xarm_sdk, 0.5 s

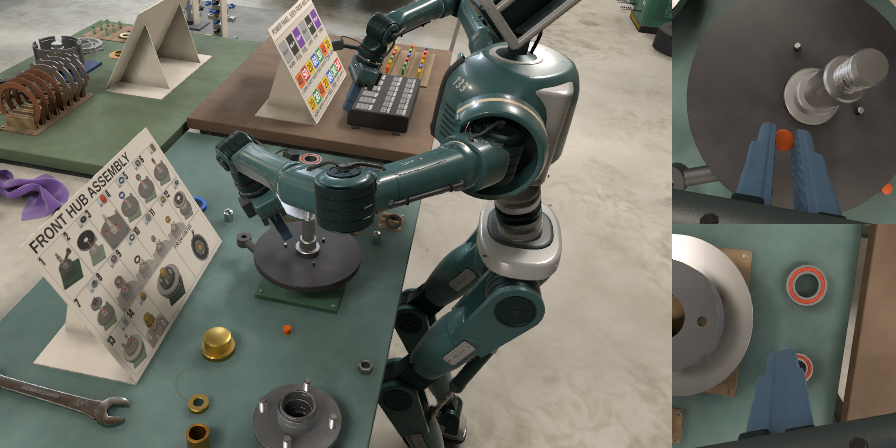R 393 -247 195, 32 12 -94, 35 -94 0, 0. L 414 234 124, -36 -23 -90, -55 84 1, 14. Base. Camera 126 1195 845, 15 -81 -57, -97 -23 6
right.set_servo_cartesian([393.3, -246.5, 194.7, 179.9, -19.7, 20.3])
right.set_gripper_position(0)
left.set_servo_cartesian([413.6, 234.1, 123.7, 179.5, -25.4, -146.7])
left.set_gripper_position(105)
base.move(0.0, 0.0, 0.0)

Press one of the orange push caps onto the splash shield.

right.set_servo_cartesian([393.1, -246.3, 194.8, 179.9, -19.7, 20.3])
right.set_gripper_position(1)
left.set_servo_cartesian([416.9, 227.5, 110.9, 179.9, -25.5, -150.4])
left.set_gripper_position(0)
base.move(0.1, 0.0, 0.0)
